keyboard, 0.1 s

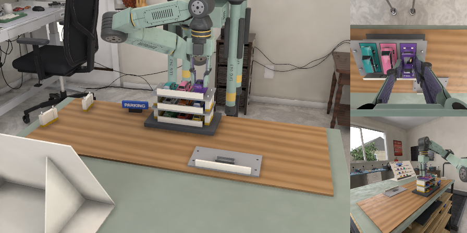R 81 469 1223, 0 100 0, 96 0 -28, 30. Base. Camera 646, 0 45 90, 100 1 0

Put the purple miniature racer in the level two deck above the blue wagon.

> f4 s1 x10
